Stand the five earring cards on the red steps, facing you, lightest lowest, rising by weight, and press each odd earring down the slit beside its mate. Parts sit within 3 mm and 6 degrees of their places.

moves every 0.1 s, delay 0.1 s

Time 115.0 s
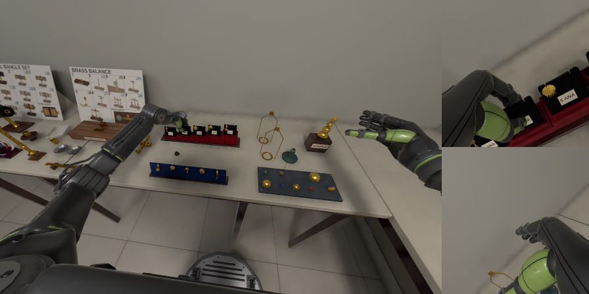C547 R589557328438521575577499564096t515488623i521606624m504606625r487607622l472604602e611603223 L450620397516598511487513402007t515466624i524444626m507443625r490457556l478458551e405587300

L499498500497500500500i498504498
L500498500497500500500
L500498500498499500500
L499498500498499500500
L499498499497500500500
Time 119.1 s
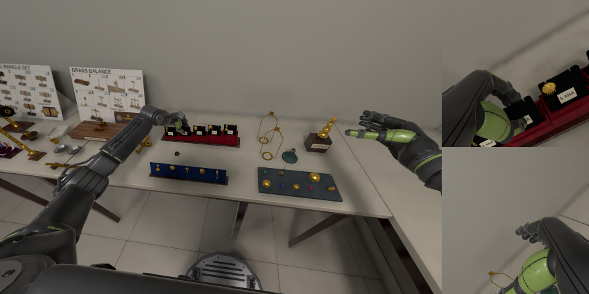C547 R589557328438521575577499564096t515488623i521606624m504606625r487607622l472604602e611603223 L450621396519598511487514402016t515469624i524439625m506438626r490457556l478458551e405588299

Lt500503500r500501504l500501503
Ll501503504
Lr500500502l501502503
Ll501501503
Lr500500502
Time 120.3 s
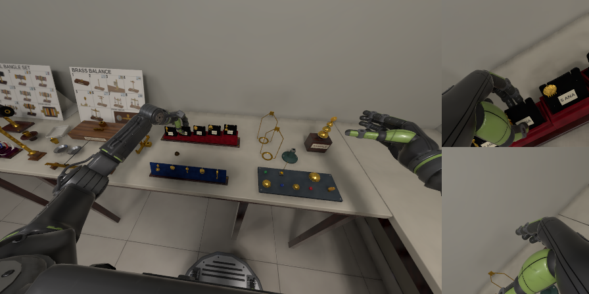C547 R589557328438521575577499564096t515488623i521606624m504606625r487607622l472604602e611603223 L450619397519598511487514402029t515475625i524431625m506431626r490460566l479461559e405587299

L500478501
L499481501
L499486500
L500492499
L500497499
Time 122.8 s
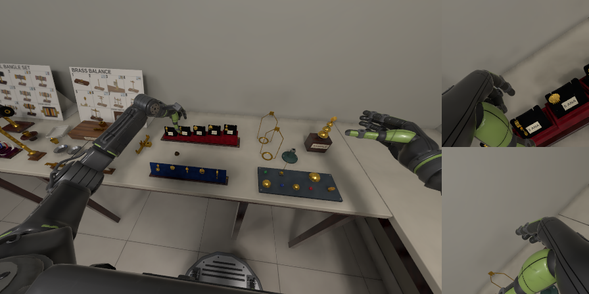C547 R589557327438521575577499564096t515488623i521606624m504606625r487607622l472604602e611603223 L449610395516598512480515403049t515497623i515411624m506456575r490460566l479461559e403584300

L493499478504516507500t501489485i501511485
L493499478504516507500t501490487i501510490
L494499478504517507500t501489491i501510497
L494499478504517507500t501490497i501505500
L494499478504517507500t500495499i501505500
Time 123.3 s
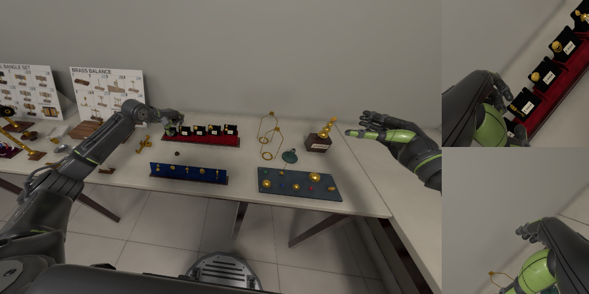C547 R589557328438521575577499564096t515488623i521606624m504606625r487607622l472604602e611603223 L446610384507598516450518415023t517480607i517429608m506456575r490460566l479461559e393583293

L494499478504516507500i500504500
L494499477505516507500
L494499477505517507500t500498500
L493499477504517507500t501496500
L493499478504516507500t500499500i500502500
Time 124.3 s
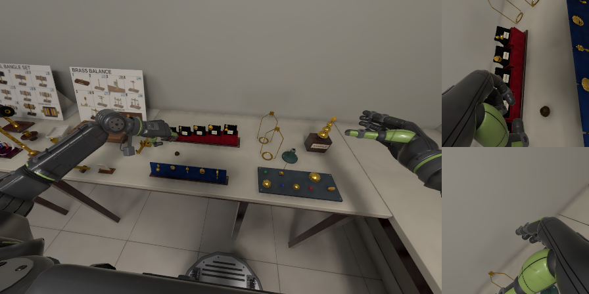C547 R589557328438521575577499564096t515488623i521606624m504606625r487607622l472604602e611603223 L439610361495594532407508463013t517473606i517434608m506457574r490460566l478461560e378576278

L493500477504516507500
L493499477504517507500
L493499477504517507500
L494500478504516507500
L494501480504516507500
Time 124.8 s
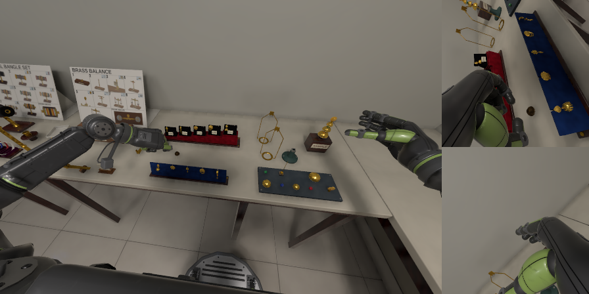C547 R590557328438521575577499564096t515488623i521606624m504606625r487607622l472604602e611603223 L435610350494591542400496493012t517472606i518434607m506457574r490460566l478461560e373570271

L494501481504517507500
L495502483504516507500
L495504484504513506500
L496507485503510505500
L496511489
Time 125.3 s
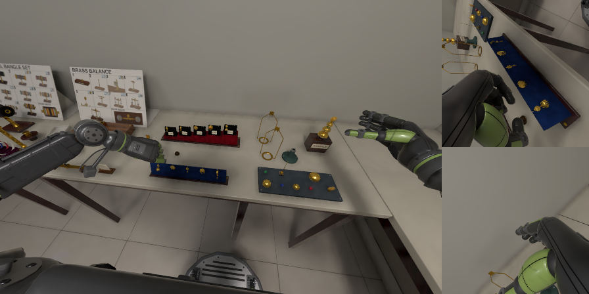C547 R590557328438521575577499564096t515488623i521606624m504606625r487607622l472604602e611603223 L432611341495586550403483519012t517472606i518434607m506457574r490460566l478461560e369565265

L498514492500502501500
L499509495
L500502498
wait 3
L500499500
L501499500
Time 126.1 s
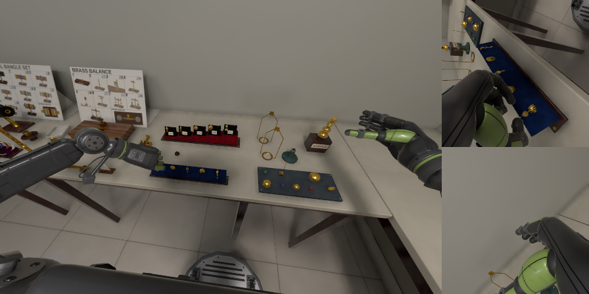C547 R590557328438521575577499564096t515488623i521606624m504606625r487607622l472604602e611603223 L431616339495586551404481522012t517472606i518434607m506457574r490460566l478461560e368563263

L501499500
hold
hold
L500508498
L500516497500500499500
L501520498
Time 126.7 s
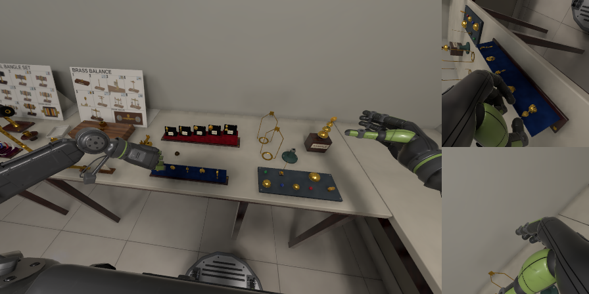C547 R590557328438521575577499564096t515488623i521606624m504606625r487607622l472604602e611603223 L431617339495586551404481522012t517472606i518434607m506457574r490460566l478461560e368564263

L501518499
L501514502e501504502
L501508505
L501503504
hold
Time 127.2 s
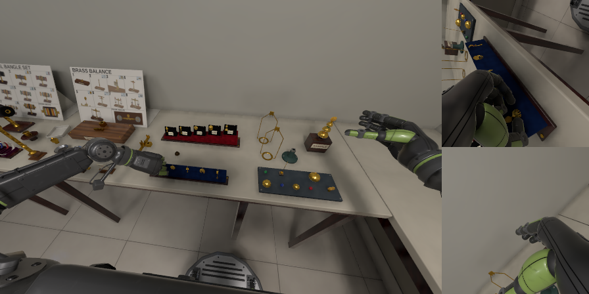C547 R590557328438521575577499564096t515488623i521606624m504606625r487607622l472604602e611603223 L432626340496586551404482522012t517472606i518434607m506457574r490460566l478461560e369567264

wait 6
L500499500
hold
L500500501
hold
hold
L500499500
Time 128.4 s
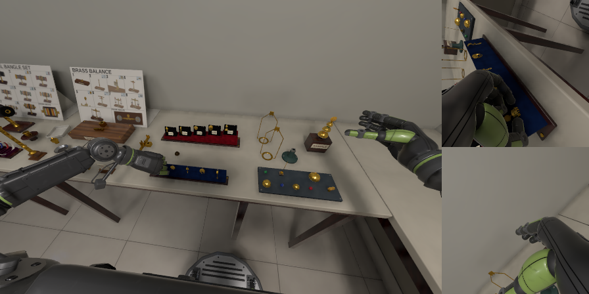C547 R590557328438521575577499564096t515488623i521606624m504606625r487607622l472604602e611603223 L432627340496586551404482522012t517472606i518434607m506457574r490460566l478461560e370567264

hold
L501499500
L501500500
L500500500
L500499499
Lt500501500
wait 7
Lt500495500i500505500
hold
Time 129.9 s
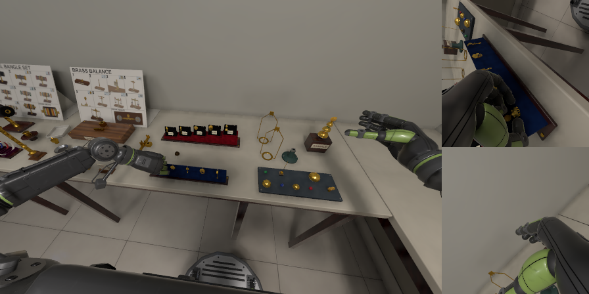C547 R590557328438521575577499564096t515488623i521606624m504606625r487607622l472604602e611603223 L432627340496586551404482522013t517473606i518434607m506457574r490460566l478461560e370568264

Li500505500
Li501505500
Lt501499500i501505500
Lt501498500i501505500
Lt500497500i500503500
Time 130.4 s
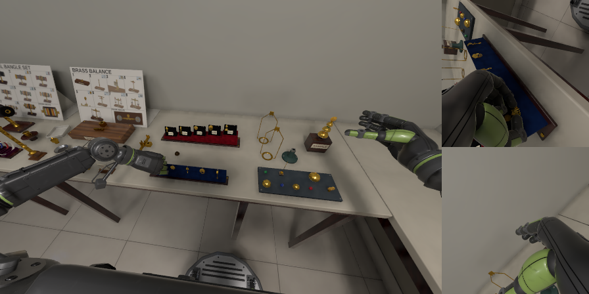C547 R590557328438521575577499564096t515488623i521606624m504606625r487607622l472604602e611603223 L432627340496586551404482522004t517468606i519441608m506457574r490460566l478461560e370568264

Lt500500499i500501499m500500499r500500499l501500499
Lt500499499i500502499m500500497r500500497l501500498
Lt500498499i500503499l500500497
Lm500500497r500500497
Lm500500497r500500497l500500498
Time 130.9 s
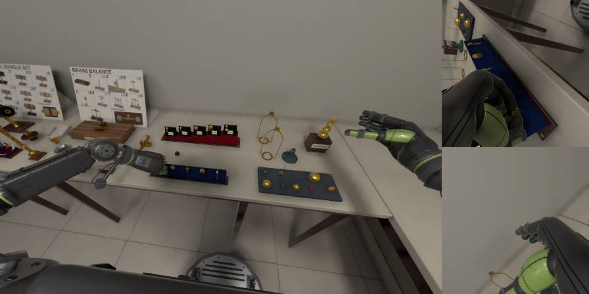C547 R590557328438521575577499564096t515488623i521606624m504606625r487607622l472604602e611603223 L432627340496586551404482522003t518467606i518443608m506457572r490460564l479461558e370568264

Lr500499498l500499498
Li501503498m500500498
hold
L501498501
L501494502
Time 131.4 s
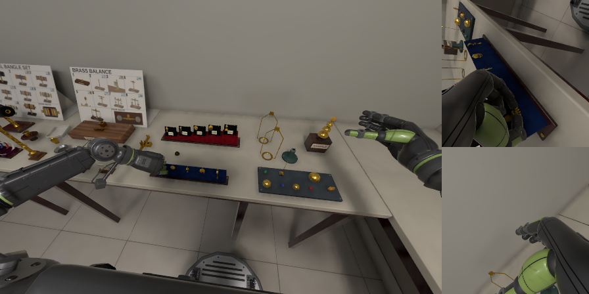C547 R590557328438521575577499564096t515488623i521606624m504606625r487607622l472604602e611603223 L432627340496586551404482522002t518467607i519443608m506457568r490459561l478460555e370568264

L500491502
L500490502
L500490502
L501489501
L500490499
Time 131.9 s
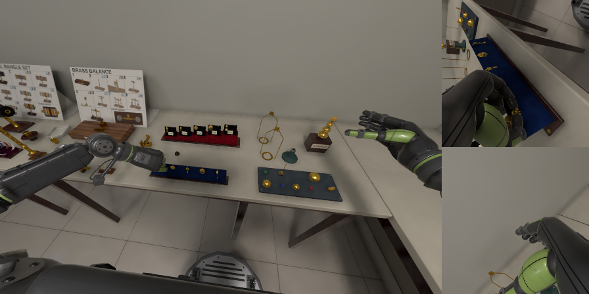C547 R590557328438521575577499564096t515488623i521606624m504606625r487607622l472604602e611603223 L432623342496586551404482522002t518467606i519443608m506457568r490459561l478460555e370567265

hold
hold
hold
L500490500
L500479500
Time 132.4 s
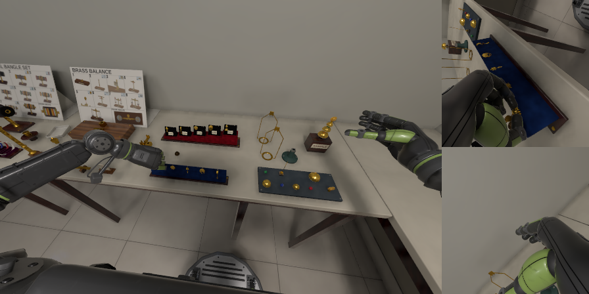C547 R590557328438521575577499564096t515488623i521606624m504606625r487607622l472604602e611603223 L432620342496586551404482522002t518467606i519443608m506457568r490459561l478460555e370567265

L500469499
L503465500
L516467508
L530475516
L539485522
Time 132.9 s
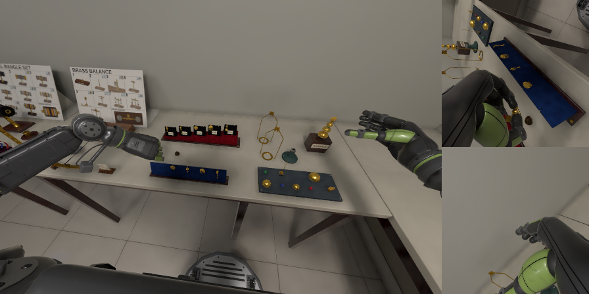C547 R590556328438521575577498564096t515488623i521606624m504606625r487607622l472604602e611603224 L435606343496586551404483522002t518467606i519443608m506457568r490459561l478460555e371566268

L542494524501500501500
L543498524
L543498523
L544498522
L544498523
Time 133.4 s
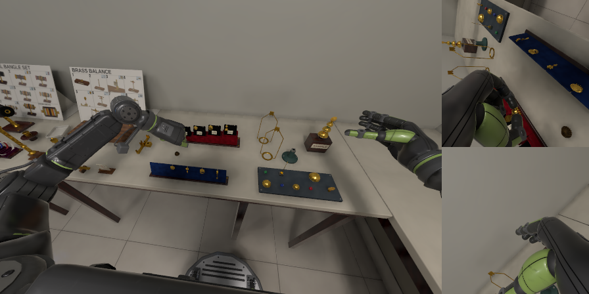C547 R589557328438521575577499564096t515488623i521606624m504606625r487607622l472604602e611603223 L457602356496586551404482523002t518467606i519443608m506457568r490459561l478460555e387577290

L542499523
L543499523
L543498522
L543498522
L542498523
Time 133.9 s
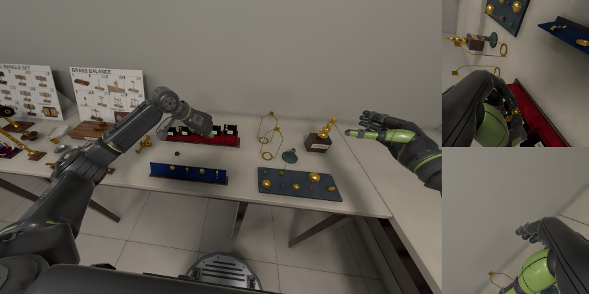C547 R589557328438521575577499564096t515488623i521606624m504606625r487607622l472604602e611603223 L481602368496586551404482523002t518467607i519443608m506457568r490459561l478460555e408579306

L542498523
L543499523501501499500
L541500522
L537504520
L530508517
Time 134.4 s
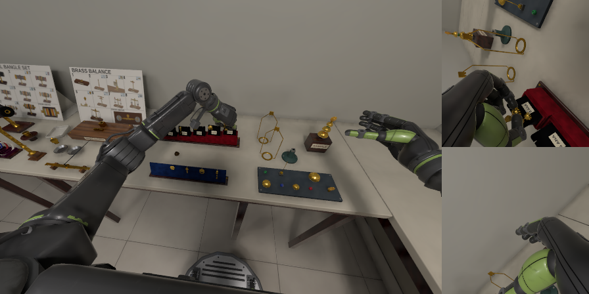C547 R589557327438521575577499564096t515488623i521606624m504606625r487607622l472604602e610603223 L504603381496586551404482523002t518467607i519443608m506457568r490459561l478460555e432575316

L518513511
L508513505
L501509501
hold
hold
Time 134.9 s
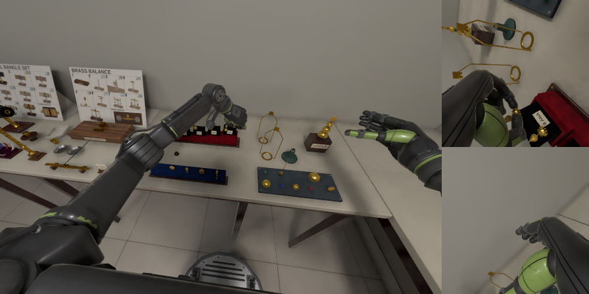C547 R589557327438521575577499564096t515488623i521606624m504606625r487607622l472604602e610603223 L513608386496586551404482523002t518467607i519443608m506457568r490459561l478460555e443574317

hold
hold
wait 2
L498498499
hold
hold
